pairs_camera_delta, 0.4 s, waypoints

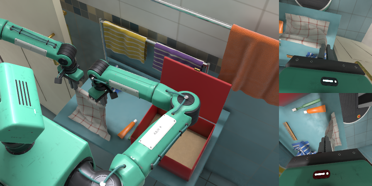R -158 40 1379, -1 60 80, -65 61 -46, 2. L -300 -31 1431, -2 60 80, -85 -43 30, 7. Base. Camera 1328, -1 -57 -82

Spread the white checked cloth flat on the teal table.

R: position x=+18 y=-5 z=+45 rotation rx=+4.0 ry=+2.4 rz=-0.8 grip=+2 | L: position x=+18 y=-5 z=+45 rotation rx=+3.9 ry=+2.1 rz=-1.5 | base forward=+0 left=+0 turn_left=+0.0
